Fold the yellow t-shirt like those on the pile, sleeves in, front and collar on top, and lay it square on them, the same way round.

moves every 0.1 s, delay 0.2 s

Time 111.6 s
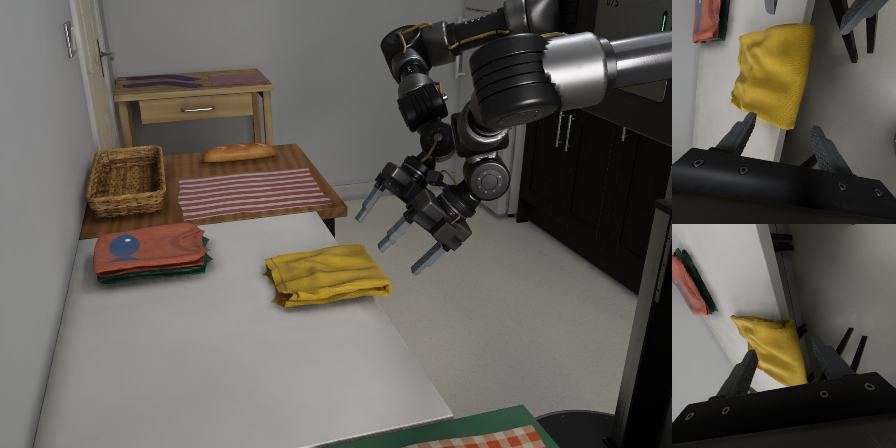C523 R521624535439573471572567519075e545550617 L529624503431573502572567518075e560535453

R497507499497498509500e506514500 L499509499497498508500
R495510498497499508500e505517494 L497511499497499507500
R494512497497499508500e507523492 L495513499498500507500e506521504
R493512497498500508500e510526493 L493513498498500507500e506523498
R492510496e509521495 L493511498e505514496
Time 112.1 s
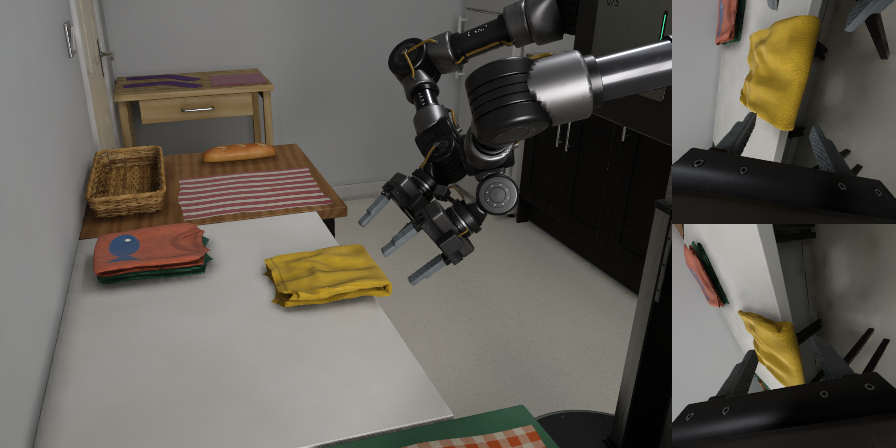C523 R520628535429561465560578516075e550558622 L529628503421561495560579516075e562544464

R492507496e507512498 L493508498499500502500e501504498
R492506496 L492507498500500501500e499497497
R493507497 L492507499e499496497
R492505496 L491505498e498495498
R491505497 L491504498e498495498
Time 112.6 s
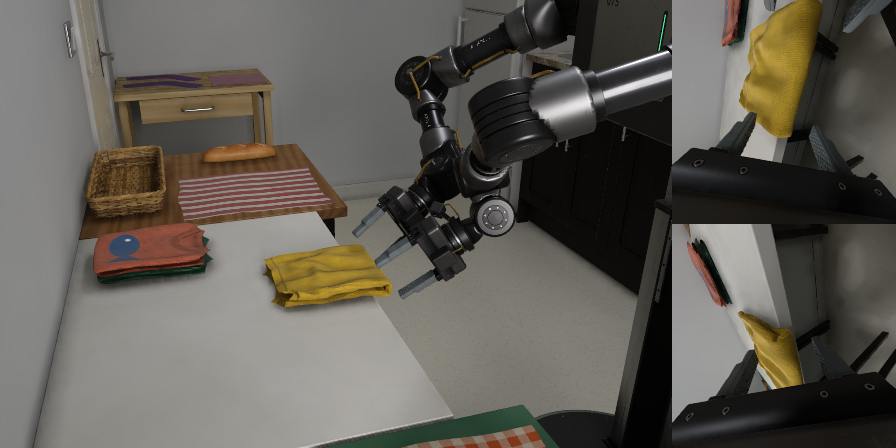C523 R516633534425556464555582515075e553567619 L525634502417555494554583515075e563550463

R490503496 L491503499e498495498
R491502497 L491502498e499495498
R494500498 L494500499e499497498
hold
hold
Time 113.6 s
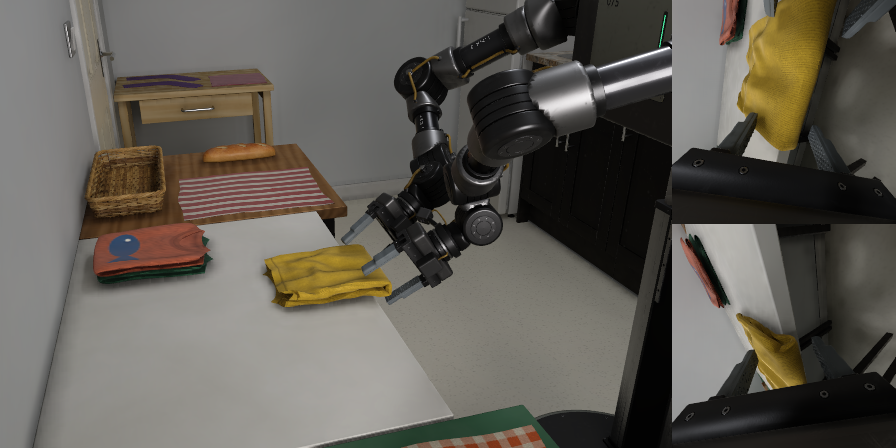C523 R511636532425556464554583515073e553567618 L519636501417555494554583515072e563548462

R502506500499500500484 L502506500500500500492e502507495
Le501505495
R500499500500500500489 L500499500500500500490
R499497500 L499497500
R497496500500500500490 L498496499500500500490
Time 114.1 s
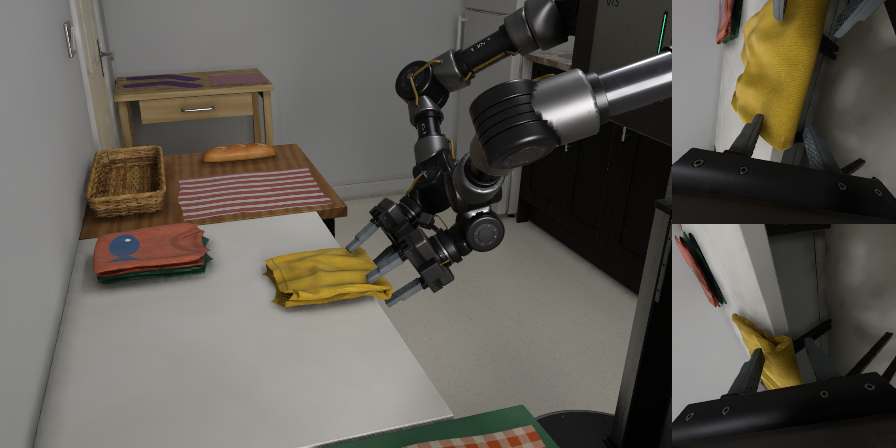C523 R512638532425555463554583515050e554569617 L520638501417555494554583515049e564551460

R497495500 L497495499
R497495499500500500490 L497495499500500500490
R497495499 L497495499
R497496499500500500490 L497496499500500500490
R497496499 L497496499
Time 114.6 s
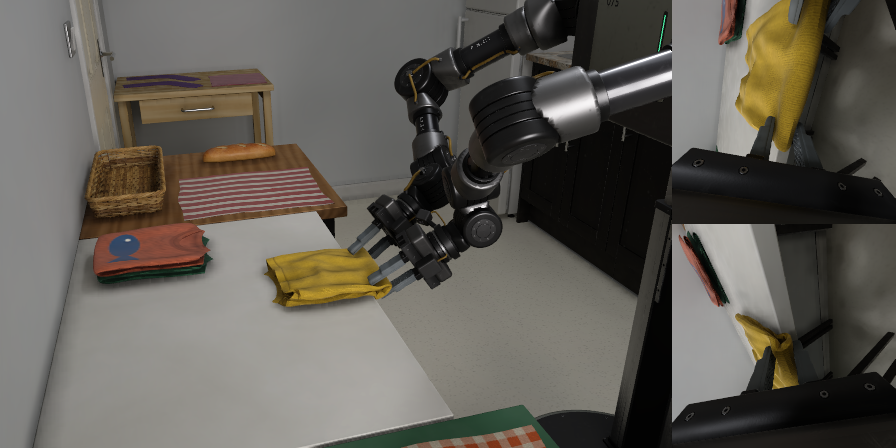C523 R511636532425555463554583514026e553568617 L519636501417555494554583515026e563549459

R497496499500500500492 L498496499500500500492
R498497499500500500492 L498497499500500500492
R499499500500500500495 L498499499500500500495
R499500500500500500495 L499500499500500500495
L499500500500500500495
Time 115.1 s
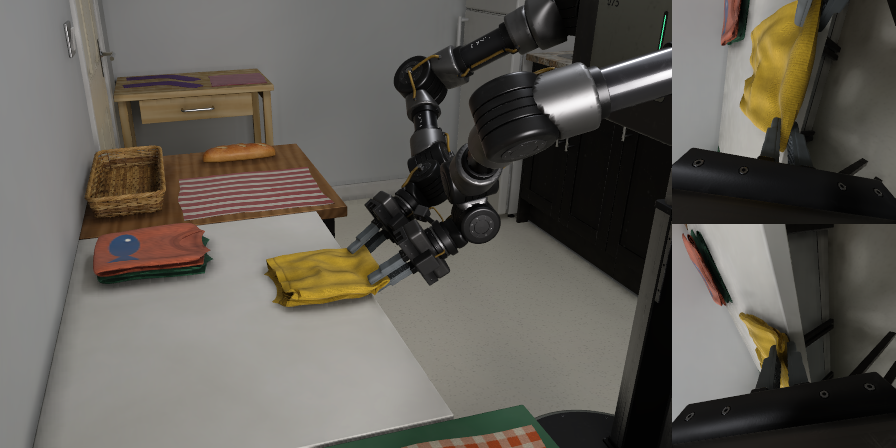C523 R509634531425555463554583515009e552567618 L518634501417555494554583515011e563548458

hold
R500500500
hold
L500500500500500500495
L500500500500500500495
hold
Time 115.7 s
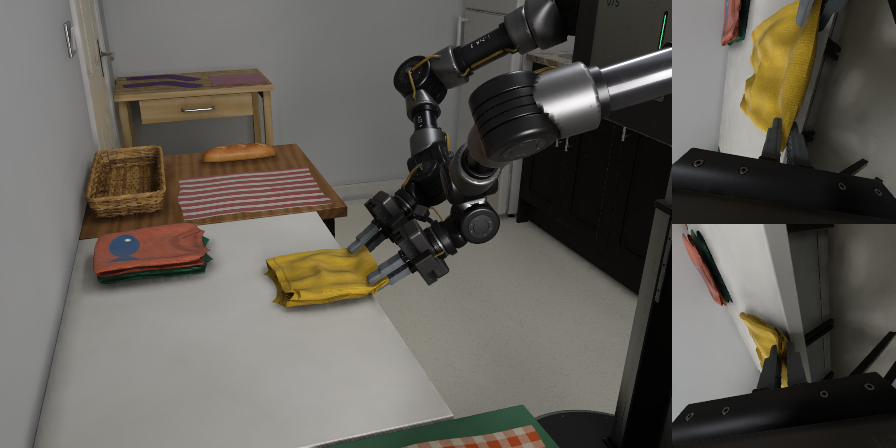C523 R509634531425555463554583514009e552567618 L517634501417555494554583514009e563547458

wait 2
R500496500 L500497499
R499492500501501499500 L500493499
R499489499 L499489499501500499500
R499488499501500499500 L499488499
R499486500 L499487500
R499485500500500499500 L499486500500500499500
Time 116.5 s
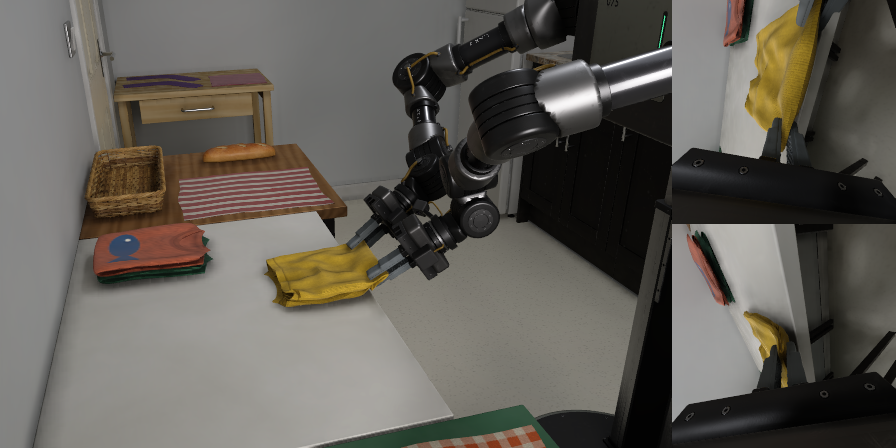C523 R509631531425556464555582515009e552565619 L517631500417556494555582515009e562546457

R498484499501500498500 L498484499500499498500
R497483498501500496500 L497482498501499497500
R496480497501500496500e495487503 L496480497501500496500
R495478497501500496500 L495478497501500496500
R495477497502500496500 L494478497501500496500
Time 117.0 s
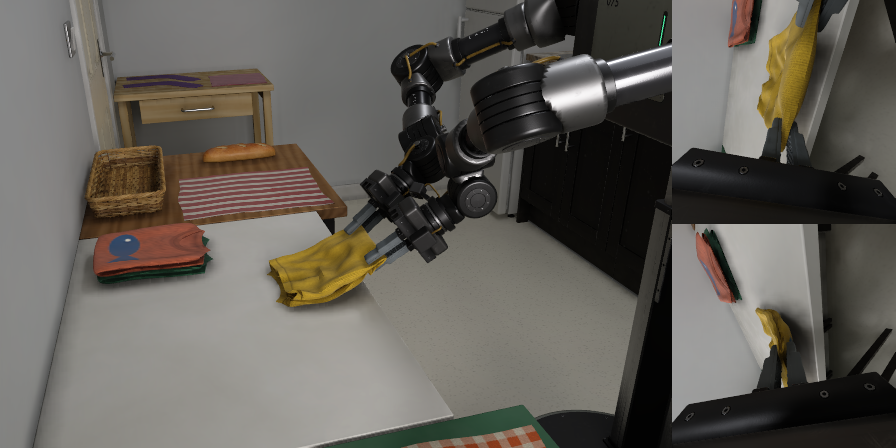C523 R508623530428559464558580516009e551561622 L516622500420559494558580516009e562543452

R494477497502500495500 L493477497501500496500
R493477497502500495500 L494476497501500496500e498479493
R494477497502500496500 L494476497501500496500e498479493
R493476496502500495500 L494476496502499495500e499478492
R493477495502499493500 L494476495502498493500
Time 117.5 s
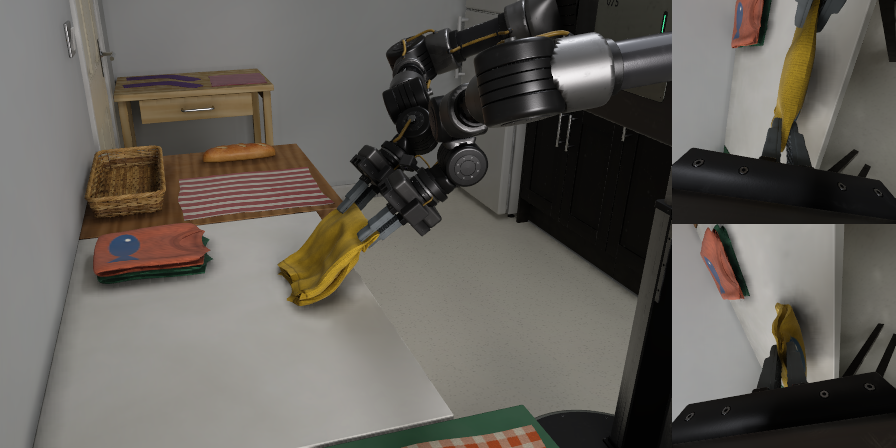C523 R505610529432565466564575517009e548555620 L513610499424565496564575517008e560534447

R493477495503498492500 L494476495502498492500
R493476495503498492500 L493475494502498493500
R493475494503498492500 L494475493502498493500
R493476493503499492500 L495476493502499492500
R494477493503499493500 L497477494503498492500e502474494
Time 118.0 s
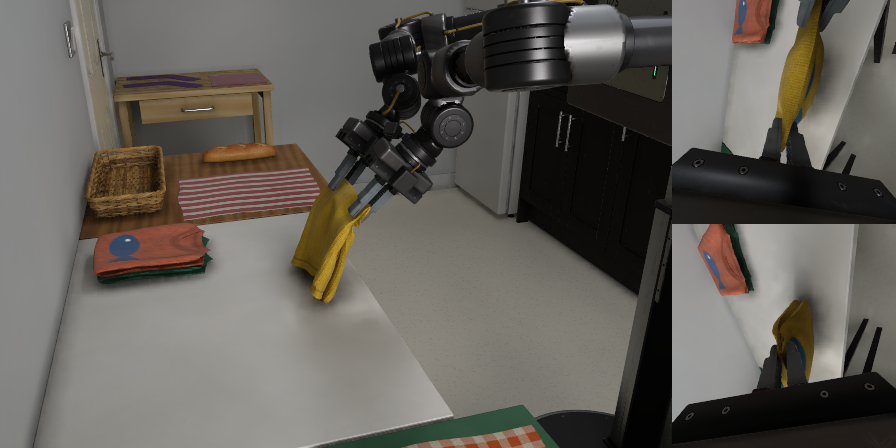C523 R501597526442574466572566521009e541543613 L509597496433574496572566522008e560522443

R495479493503498493500 L499479494503498493500e503470496
R497480494502497493500e494473488 L500480495502498494500e503473497
R497481494502497494500e495470490 L501481495502497494500e504474498
R497482493502497495500e497473490 L502482495502496495500e504474501
R498483493502497495500e498475489 L502482494502497495500e504479499
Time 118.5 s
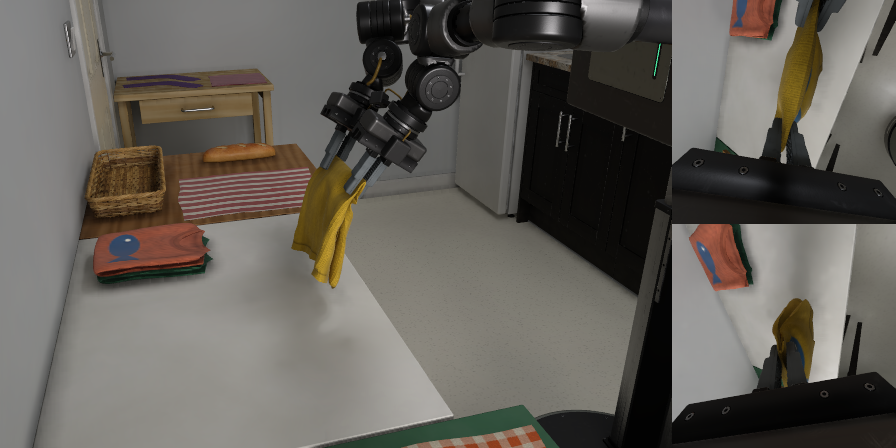C523 R498586523453582468579555527008e537530606 L508586493443582498579556527008e562509439

R498483493502497495500e498475489 L502483494502497495500e504485497
R498484492502497496500e499477489 L502484494502497495500e505482498
R499485492502497495500e500478488 L502485494502497495500e506478499
R500486493502496495500e500477487 L503486493502496495500
R501486493502496495500e500481486 L503487493502496495500
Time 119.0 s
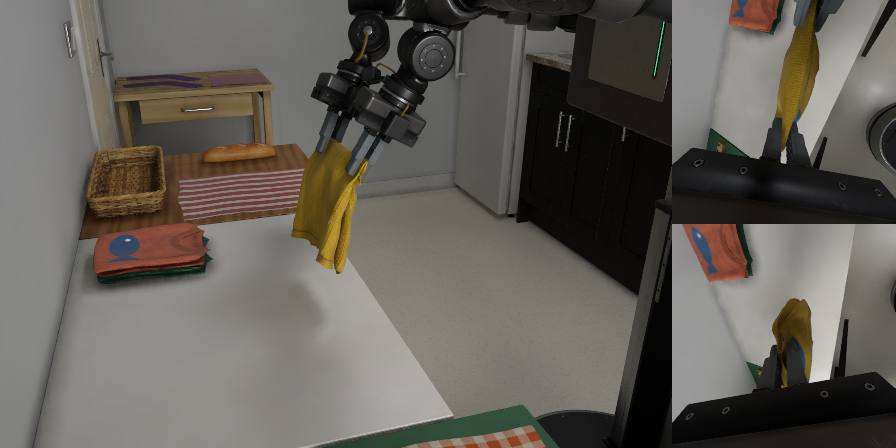C523 R497577518462587468582548533008e536517600 L509577490451587497581547534008e564498438

R501488493502497496500e500487486 L503488494502497495500
R500493495501498497500e500493490 L502493496
R500498498
R500500500500500500500
hold
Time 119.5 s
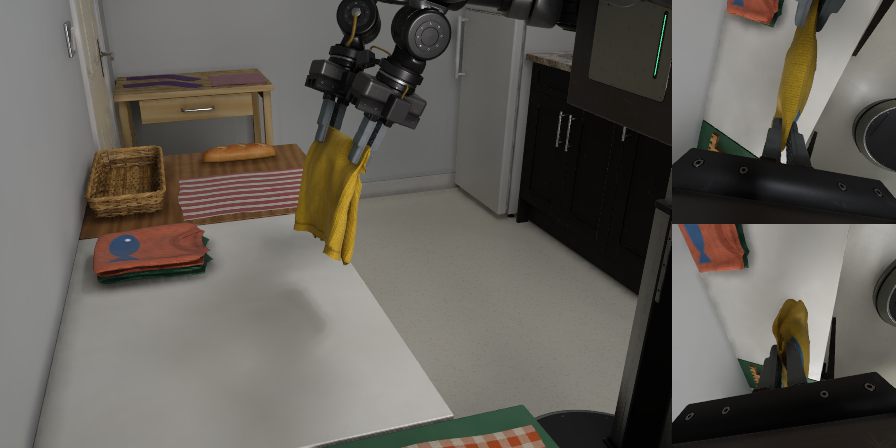C523 R497572515470590469583540539008e536509594 L511572487457590498583540539008e566492437

L500500500
hold
hold
hold
hold
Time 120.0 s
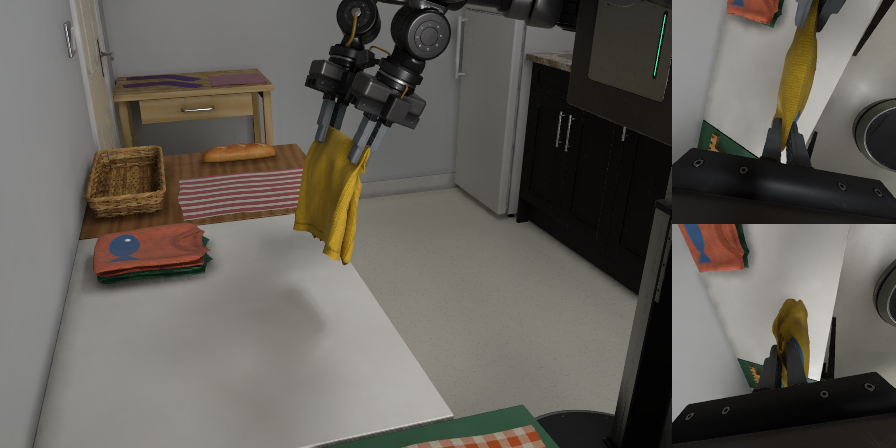C523 R497572515470590469583541539008e536508594 L510572487457590498583541539008e566492437

hold
hold
B500500499
B501500490
B503500473
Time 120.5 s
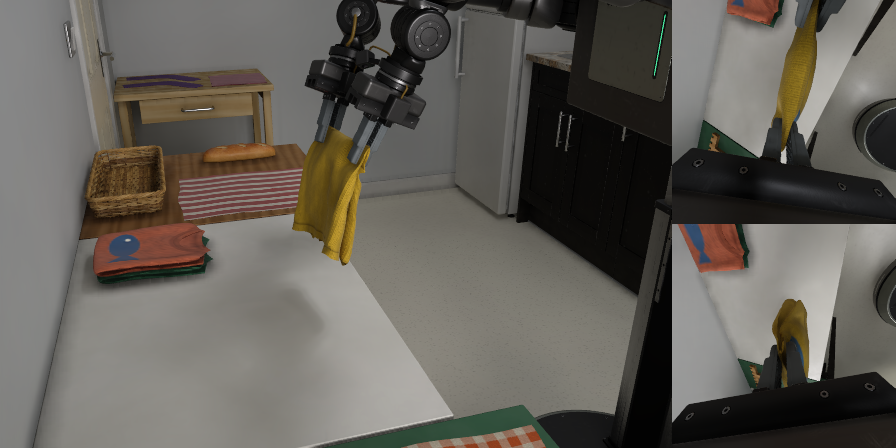C523 R497572515470590469583541539008e536509594 L510572487457590498583541539008e566492437

R500499503 L500500502 B506500456
R499500505 L499500505 B507500444
B507500438
R500500502 B507500439
B507500447
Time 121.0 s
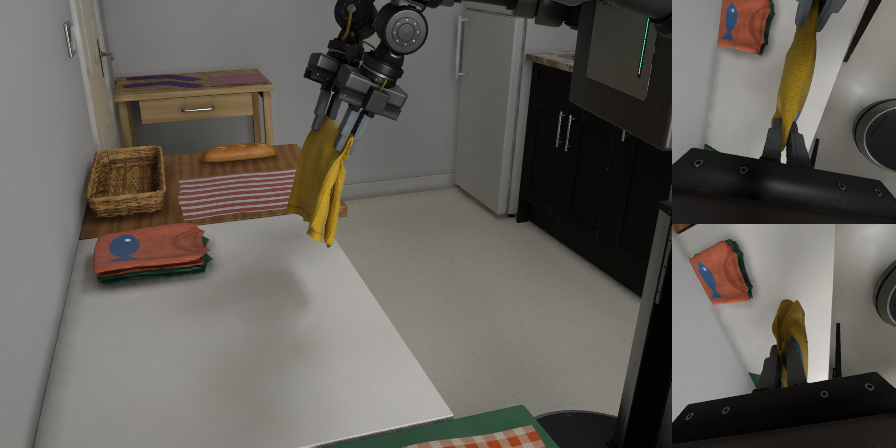C523 R494572538466590474587541527008e543508608 L504572508457590504587540527008e554492448

B505500461
R500499497 B503500479
R500500497 L500500497 B505500494
R500500496 L500500496 B514500500
B526500501
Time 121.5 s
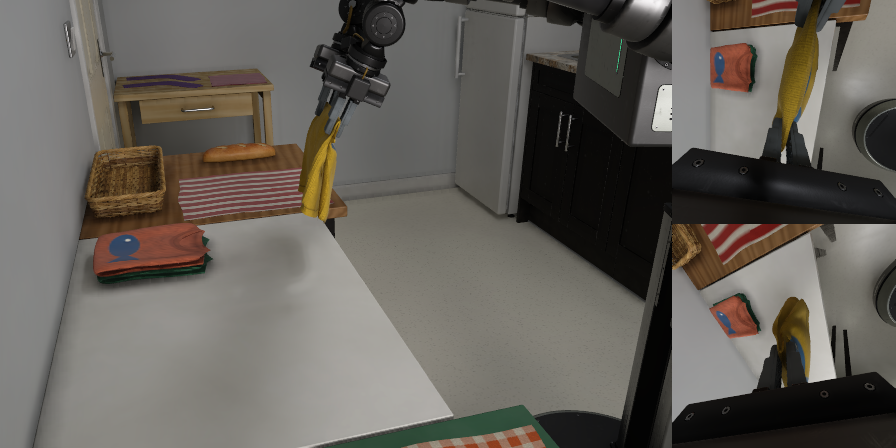C523 R495572562463590478590541514008e555508626 L500572531458590510590541514008e540492467

B539500501
L495503502 B549500502
B556500502
B559500502
B558500501
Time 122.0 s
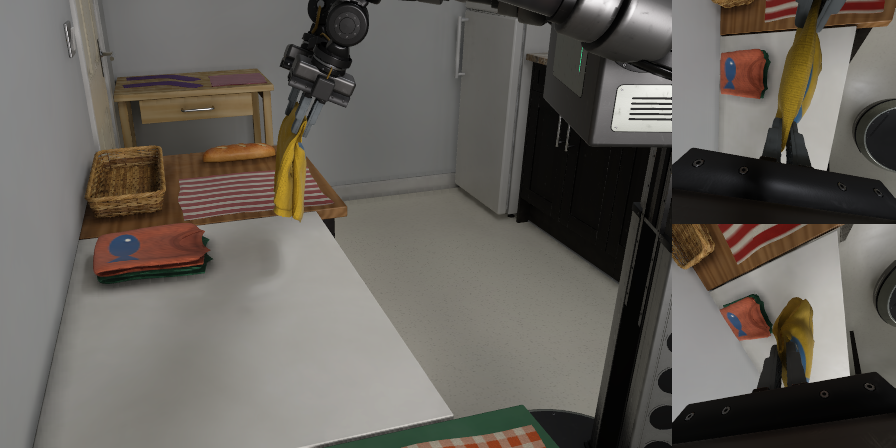C523 R477572563463590479590541514008e539508627 L482572532458590510590541514008e524492468

B553500501
B545500501
B535500500
B522500500
R504497500 B509500500
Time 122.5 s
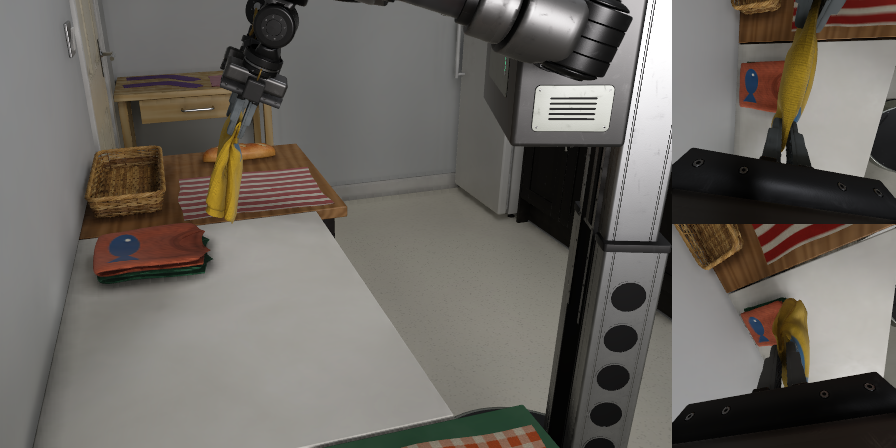C523 R448572565463590479590540514008e510509629 L453572534458590510590540514008e496492470

hold
hold
hold
hold
hold
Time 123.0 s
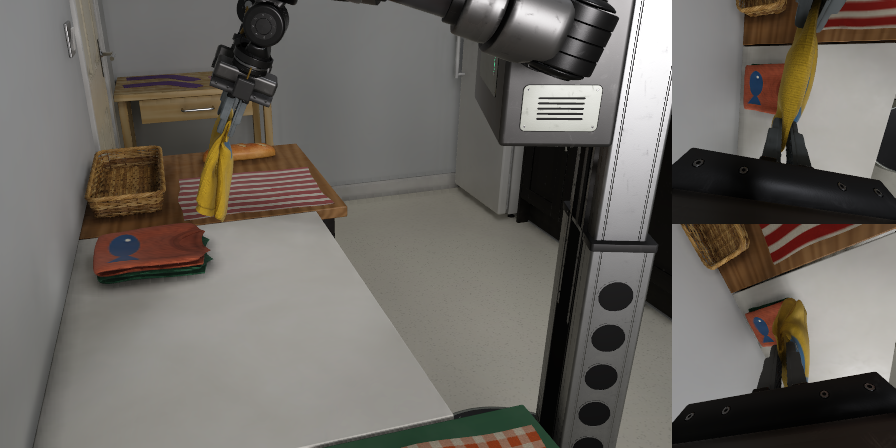C523 R446571565463590479590541514008e504508630 L451571534458590510590541514008e490492471

hold
hold
hold
hold
R501501501 L501500500 B501500500
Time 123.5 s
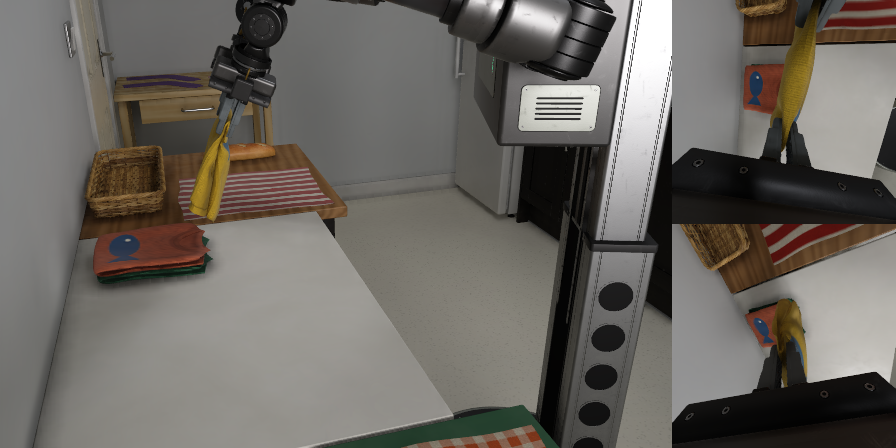C523 R445572565463590479590541514008e505508630 L450572534458590510590541514008e490492471

R502501501 L502501501 B502500501
R504500500 L503500500 B504500501
R505499500 L505500500 B505500502
R507499500 L507499500 B507500502
R508500501 L508500501 B508500503
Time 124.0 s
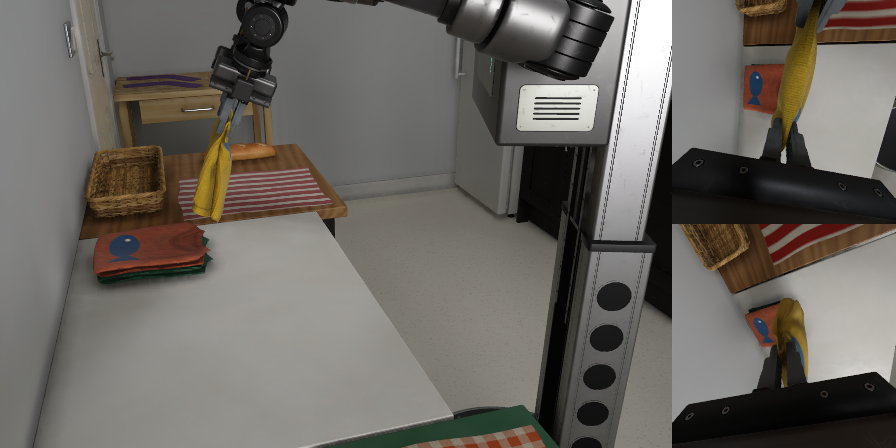C523 R445572565463590478590541514008e504509631 L450572534458590510590541514008e489492471

R509500502 L509500501 B509500503
R510501502500501500500 L510500502500501500500 B510500503
R512500502 L511499502 B511500504
R514500502 L512500502 B512500504
R514500502500501499500 L514500502500501500500 B513500504
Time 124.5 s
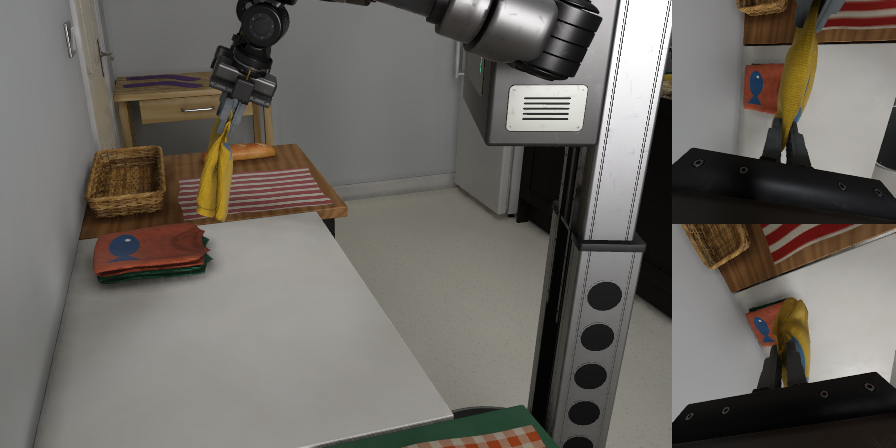C523 R445572565462590478590541515008e500509633 L450572534458590510590541515008e485492470

R515500503 L514500503 B514500504
R516500504500501500500 L515500503500501499500 B515500505
R516500504500501500500 L516500503500501499500 B515500505
R517500503 L516500503 B516500505
R518499503500501500500 L517500503500501500500 B517500505
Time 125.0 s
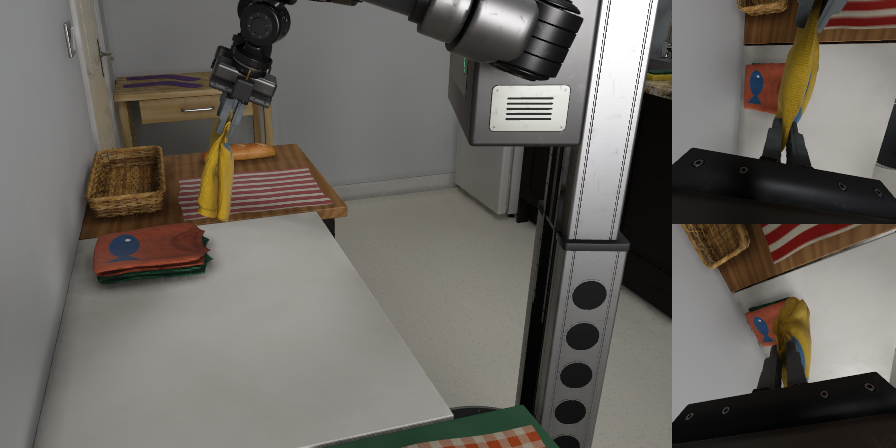C523 R445572565463590478590541515008e493509636 L450572534458590510590541515008e480491470

R518500504 L517500504 B517500505
R518500505500501499500 L517500504499501500500 B517500506
R518500505500501499500 L517500504 B517500506
R518500504500501500500 L517500504500502500500e503494507 B517500505
R518500504500501500500 L517500504 B517500505
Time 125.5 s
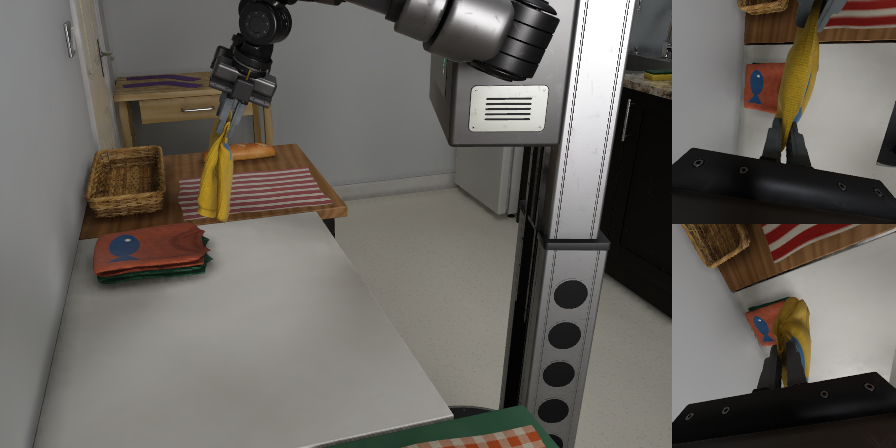C523 R445572565463590478590541515008e484509638 L450572533457590509590541515008e472490471

R518499505500502500500 L517499504500501499500 B517500505
R518499505 L517500504500501499500 B516500505
R517500504 L516500504 B516500505
R517500504501501499500e502492503 L516500504500501500500 B515500505
R516500504 L515500504 B515500504
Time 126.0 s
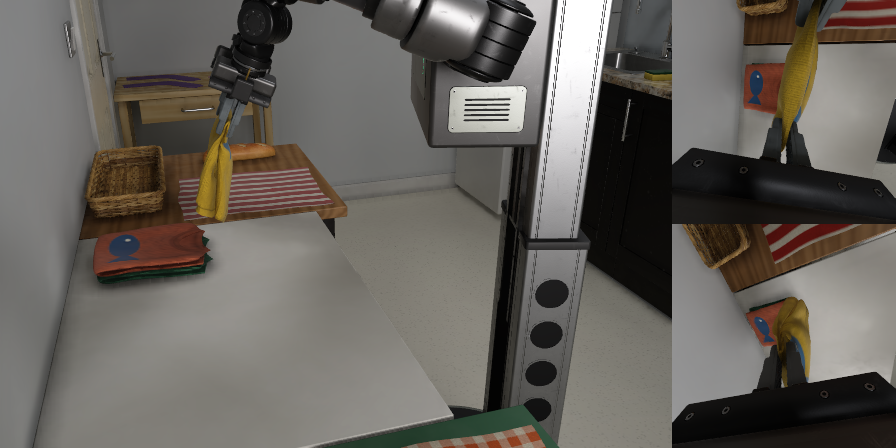C523 R445572565462590478590541515008e474507639 L450572534458590510590541515008e466487473

R515500503500501499500 L514500503500501500500 B514500504
R514500503500501500500 L513499503 B513500504
R513500504500501500500 L512499503499501500500 B512500504
R512500504 L511500503 B511500503
R511499503500501500500 L511500503500501500500 B510500503
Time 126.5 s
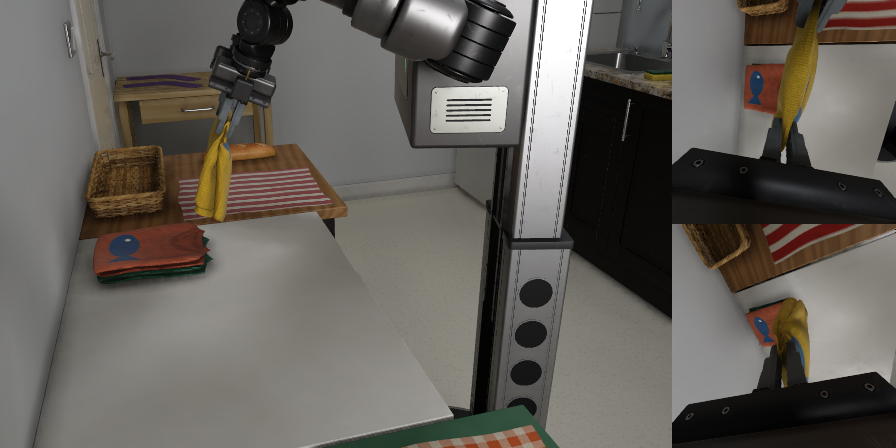C523 R445572565463590478590541515008e466505639 L450572534458590510590541515008e460486476

R510500503 L509500503 B508500502
R508500502 L508500502500501499500 B507500502
R507499502500501499500 L507500502 B506500502
R505499502 L505500502500501500500 B505500501
R504500502 L503500501 B503500501
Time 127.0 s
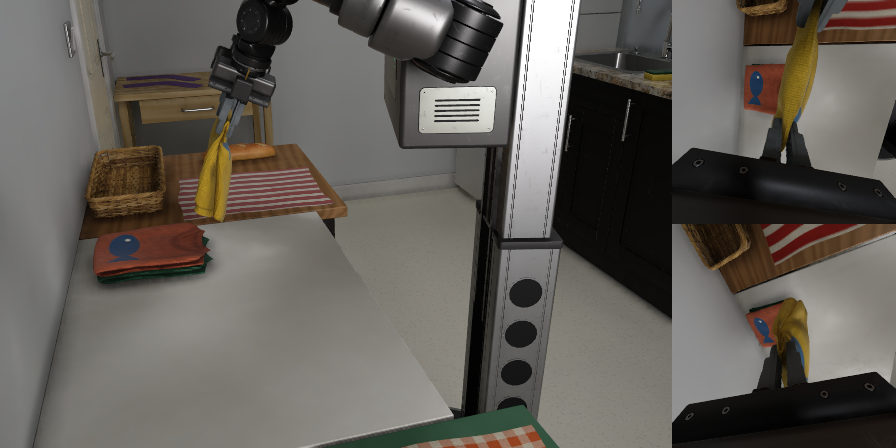C523 R445572565463590478590541515008e460504638 L450572534458590509590540515008e456485479

L502500501 B502500500
R502499501 L502499501
hold
hold
L500500500
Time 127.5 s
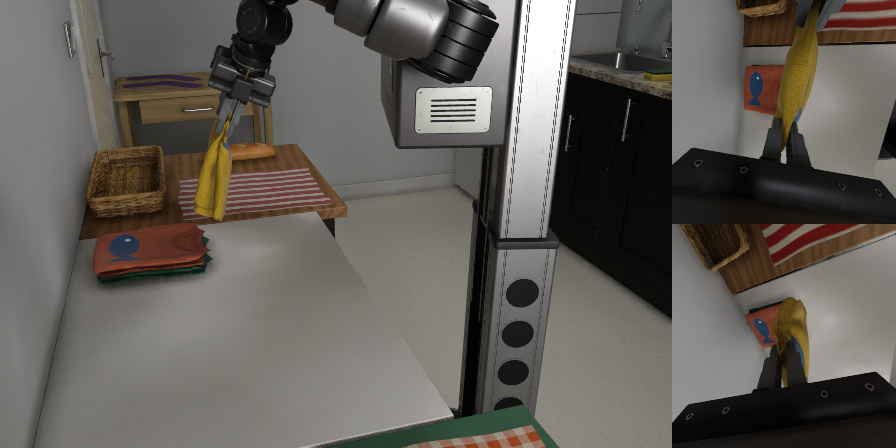C523 R445572566463590478590540514008e458503638 L450572535458590510590541514008e455485480

hold
hold
hold
hold
hold
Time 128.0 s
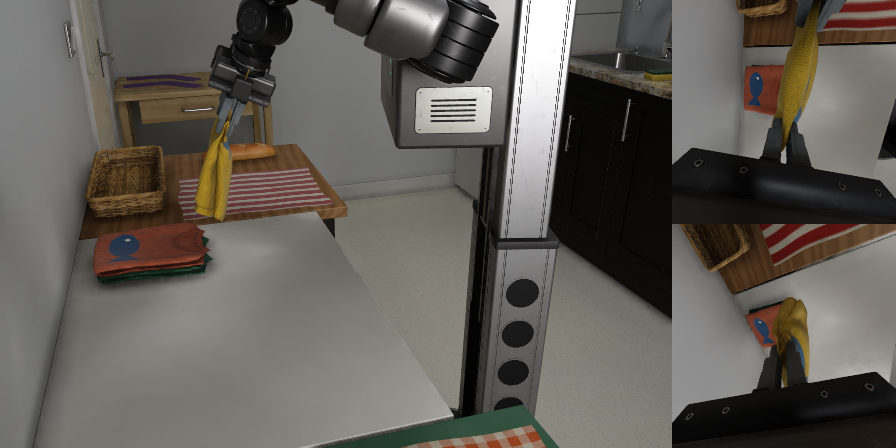C523 R445572566463590478590540514008e458503639 L450572535458590510590541514008e455485480

hold
hold
hold
R497502497501499496500 L499502497501499496500e499500491
R494504494502498493500e499497497 L497504494501498493500
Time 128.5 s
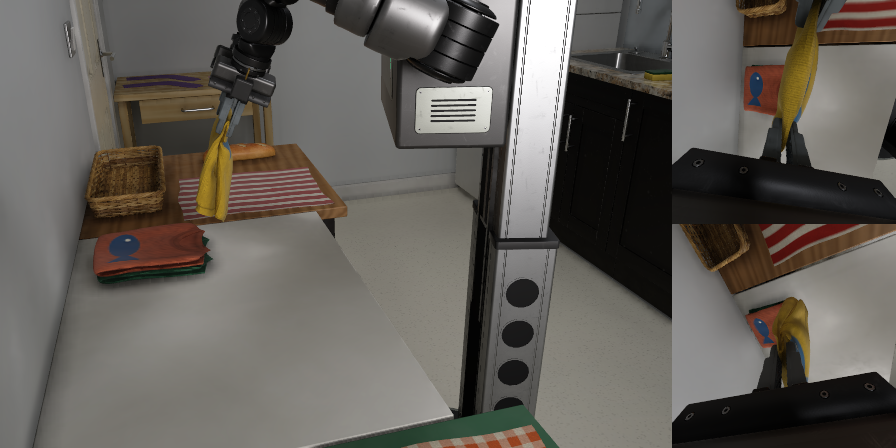C523 R445572566463590478590540514008e458503639 L450572535458590510590541514008e455485480

R492505492502498492500e499496495 L495505492502498491500e498501479
R492506491501497492500e498497495 L496506492502497491500e499500480
R494507492501497491500e497498494 L497506493502497491500e499501482
R495507495502498491500e497498492 L498507495502498491500e498503484
R495506496502498492500e497498492 L498507496502498491500e498503486
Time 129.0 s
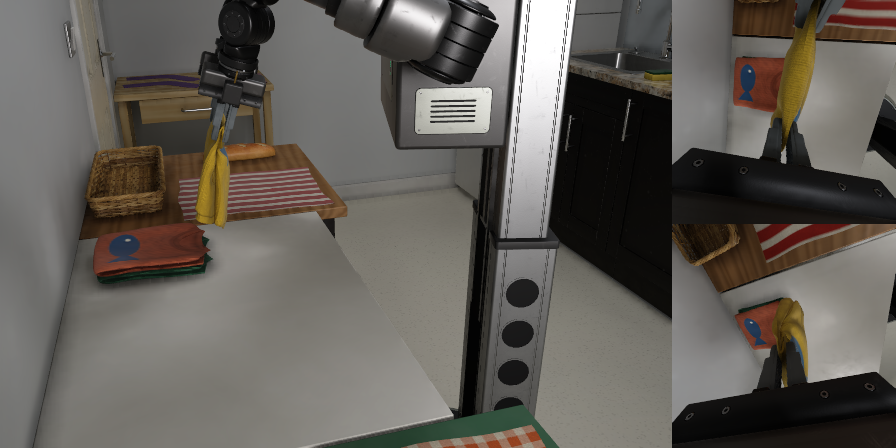C523 R442574563476595480594528519008e458502637 L448574532470595511594528519008e454485472

R496507496501497492500e497498492 L497507495501498492500e499504490
R496508495501498493500e497498492 L497508496501498493500e498506490
R496509496501499494500e497498491 L498509496502498494500
R497510497501499495500e497499491 L499510497502498494500
R497511497502499495500e496501491 L499510497501499495500
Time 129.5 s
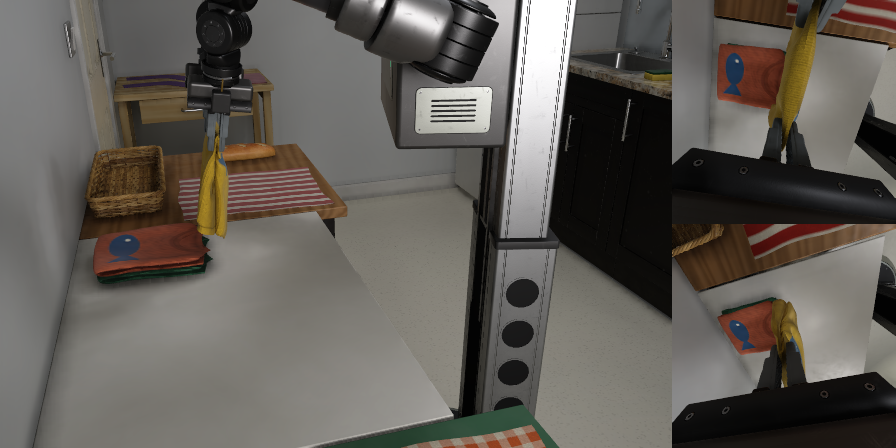C523 R439578560491598482596514523008e456501632 L447579530483598512596514523008e453487466

R498511497502499495500e496502491 L499511498501499495500
R498512498501499495500 L499512498501499495500
R498513498501499495500 L499514498501499495500
R498512499501499495500 L499513498502499495500
R499507500501499497500 L499508499
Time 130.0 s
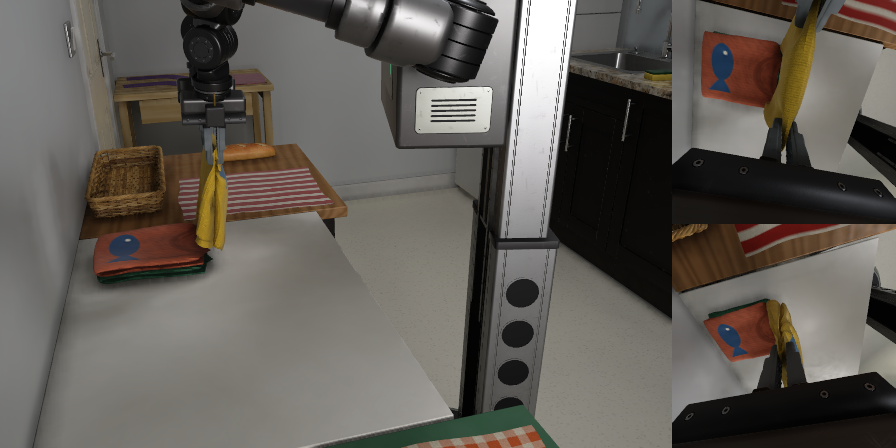C523 R438585559500599484597504526008e454502627 L446585528492599514597504525008e451493462

hold
R501500500
hold
hold
hold
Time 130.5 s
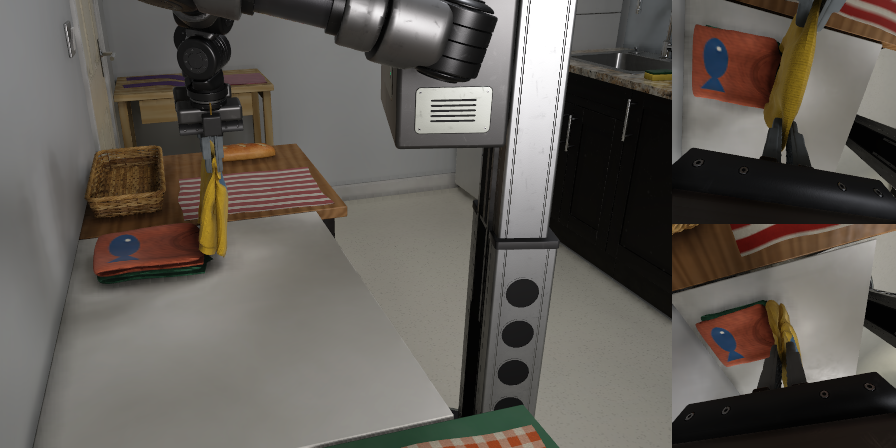C523 R437587558504599485596500527008e453504625 L446587528495599516597500526008e450497460

hold
hold
hold
hold
hold
hold
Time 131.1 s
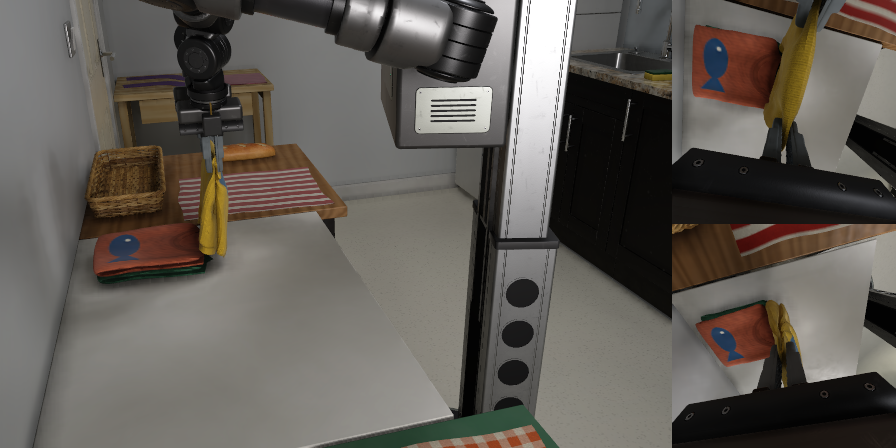C523 R437587558504599485596500527008e453504625 L446587528495599516597500526008e450497460

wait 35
R500504500 L500504499500499499500
R498509499 L499509499
R496511499 L497511499
R495510499500500499500 L495509499499500500500
R493508498 L493507498
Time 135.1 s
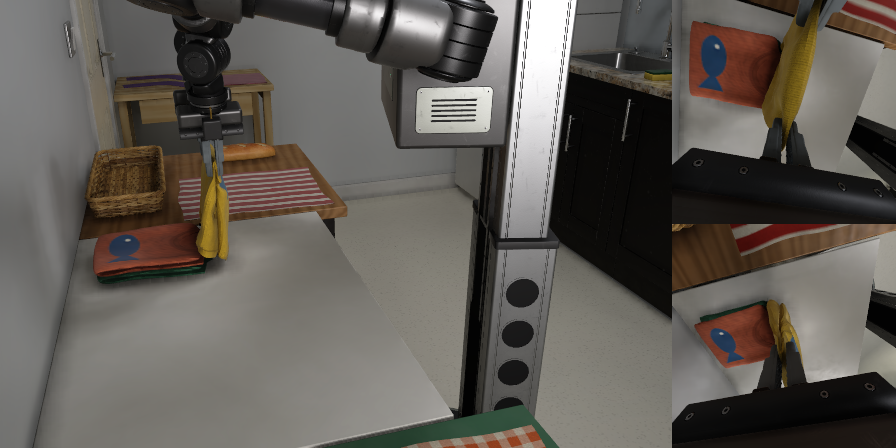C523 R437590558504599485596500527008e453506625 L445590528496599515596500527008e450499460

R491505497 L491506497
R487504496 L487505495
R484504495 L484504495
R482504495 L482504494
R481505495 L481505494
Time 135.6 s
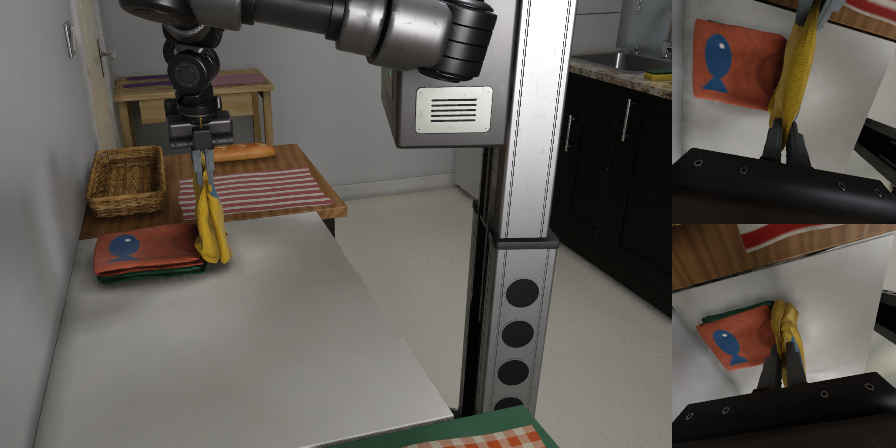C523 R432593557505599485596500527008e451509622 L440593526496599514596500527008e449502460

R480506495 L480506494
R479508494 L479507494e499504500
R478509493 L478509493e499504501
R477509494 L477510493e499506501
R479510494 L479510494e499507501
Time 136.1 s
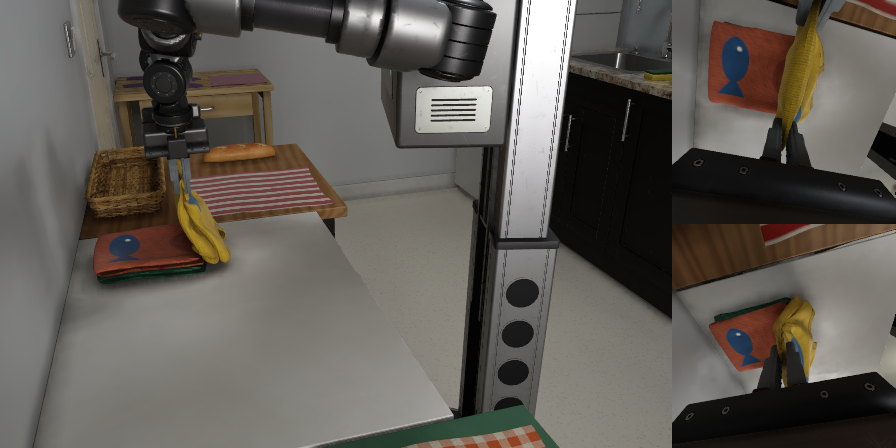C523 R421597554505599485596499527008e449511615 L429597523496599514596500527008e449504459

R480510494 L481510495
R482510495 L482510495
R483510496 L483510495
R485511496 L485511495
R486511496 L486511495
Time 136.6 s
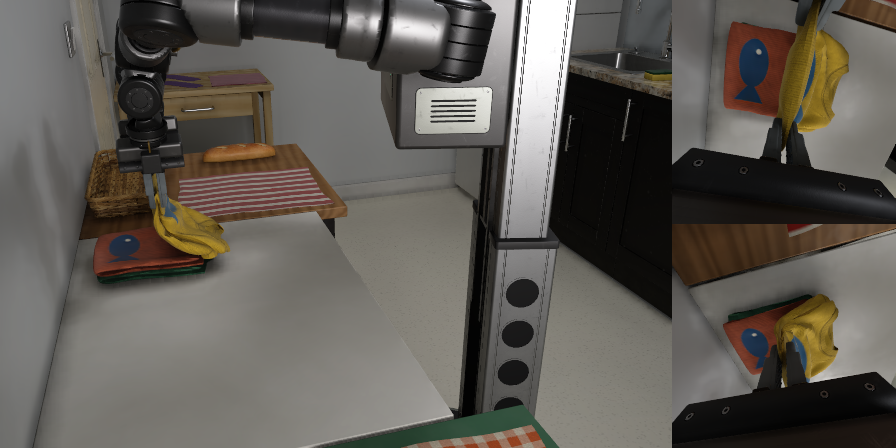C523 R410602551505599485596499527008e448515605 L418602520496599515596500527008e448508460

R491506497 L491507497
R497502499
hold
hold
hold
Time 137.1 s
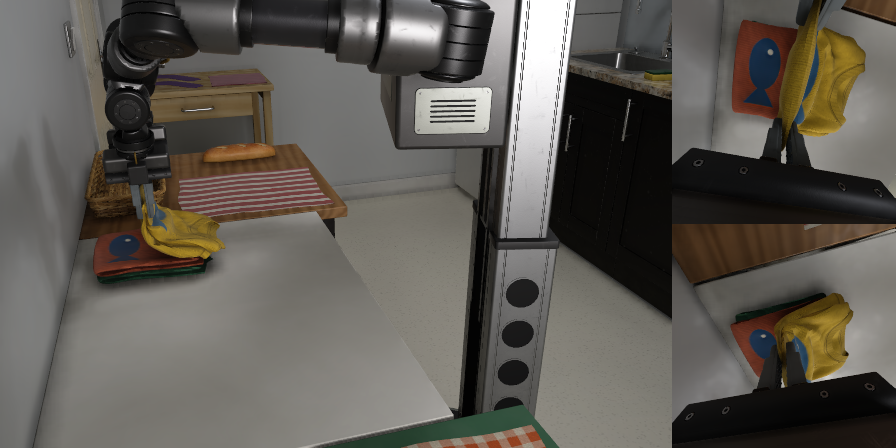C523 R405606549505599485596500527008e447518598 L414606519496599515596500527008e448511462

hold
hold
hold
hold
R492504498 L493504498
R485508496500500501500 L485508496
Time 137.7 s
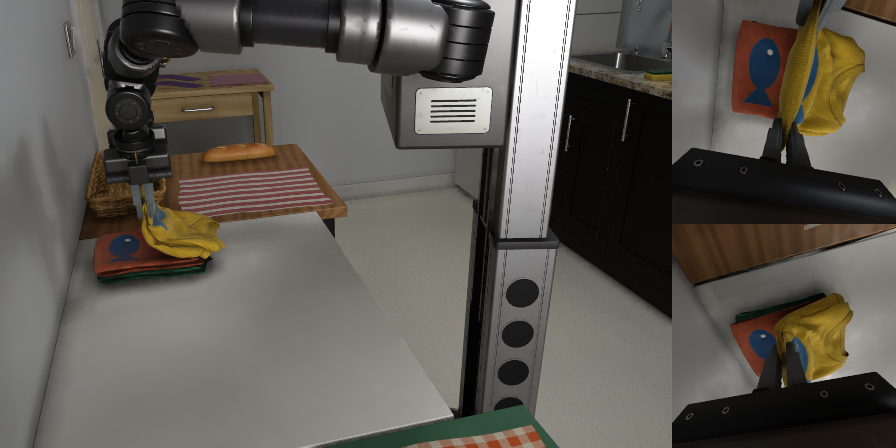C523 R405606549504599485596500527008e447518598 L414606519496599515596500527008e448511462

R482511494 L482511495
R482511495 L482511495500500501500
R484510496500500501500 L485510496
R487509497500500502500 L487509496
R488509497 L488508497500500501500
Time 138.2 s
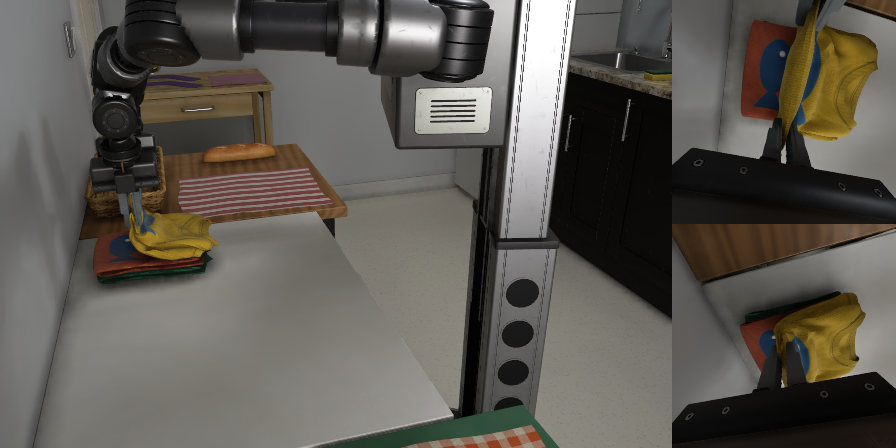C523 R398610548504599485596500527008e448522588 L407610517496599515596500527008e447515465

R488509497500500501500 L489508497
R489509497500500501500 L489508496500500502500
R490508497500500502500 L490508496
R491508497 L491508497
R491507498500500502500 L492508498499500501500
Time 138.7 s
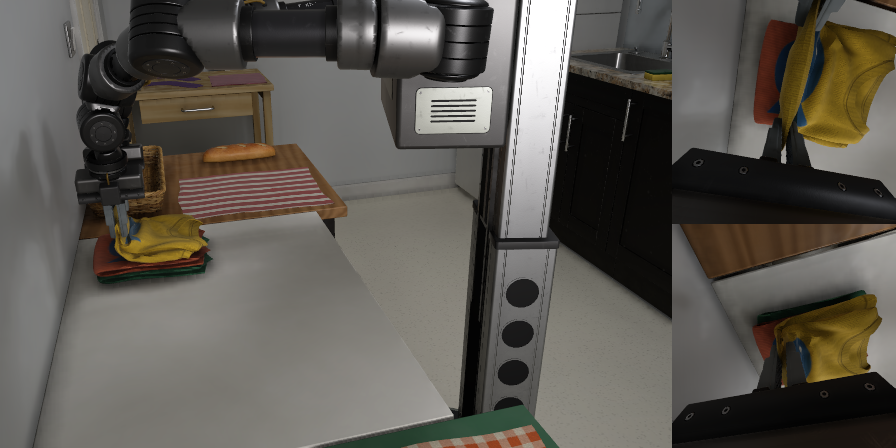C523 R392615546502599484596502527008e450530575 L400615515494599515596502527008e447519467

R492507498 L493507499
R493506499 L494506499500500501500
R496504499499500501500 L496504498500500501500
hold
L500500500
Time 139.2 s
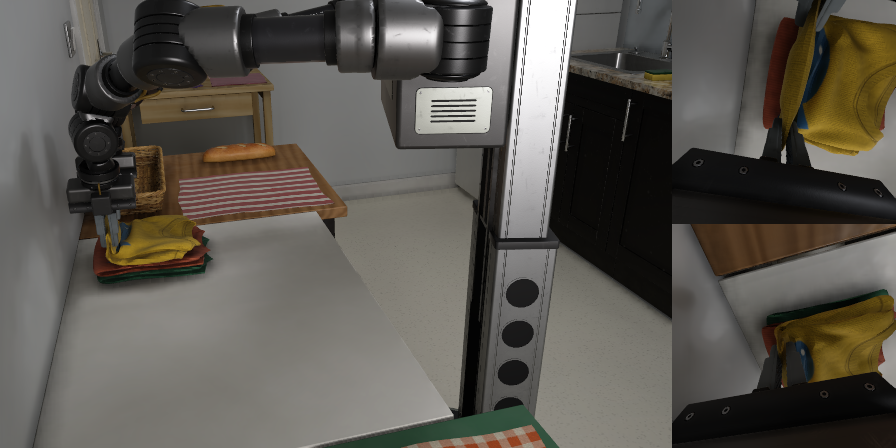C523 R387619545500599484596504527008e453536569 L396619514492599514596504527008e447523470

hold
hold
R502500501e496493505 L502500501
R504500502e495489511 L504499501
R505499502e495490510 L505499502
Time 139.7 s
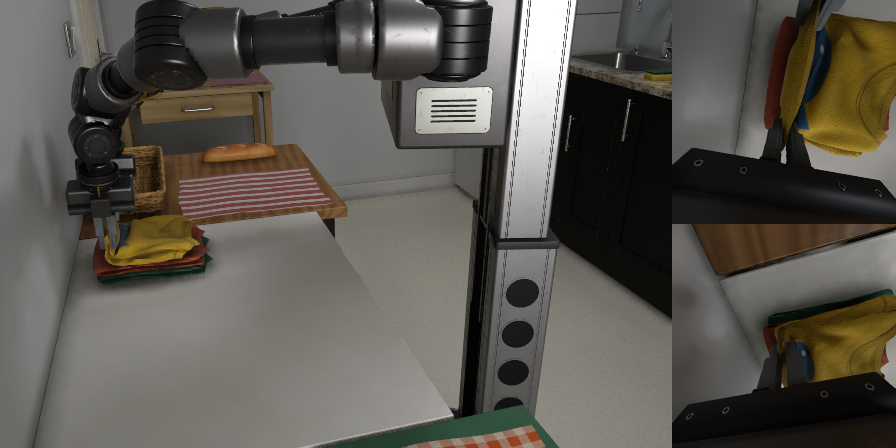C523 R387619545499599483596505526008e453537569 L396619514492599514596504527008e447524470

R505499502e496492510 L506499502
R505499502 L506499502
R506500503 L505500502500499500500
R506500502 L505500503
R505499503 L505500503
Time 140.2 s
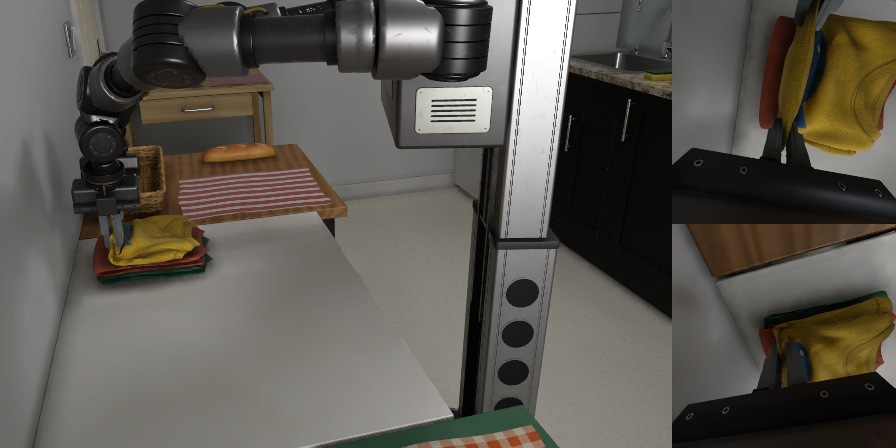C523 R389619546499599483596506526008e451532575 L398619515491599514596505527008e447523469

R505499503 L505499503
R505499502 L505500502
R504500501 L504500501
Le499496501
hold
